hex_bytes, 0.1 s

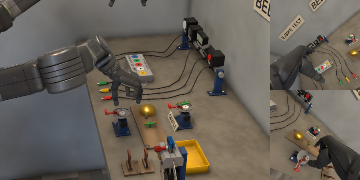R -5 764 1225, 1 100 -4, 98 0 21, 37, tips 15 10 125, 15 81 126, 7 44 71, -10 41 61, -21 38 56. L -13 546 1530, 0 100 0, -99 0 -15, 96, tips 15 12 123, 21 -106 124, 4 -106 125, -13 -107 122, -28 -104 102. Base. Camera 884, 1 51 86, 100 -2 0

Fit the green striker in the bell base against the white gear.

8028B384B7FA81480093780080C800800800800800800800800800800800800800800800800800800800000800800800800800800800800800800800800800800800800800800
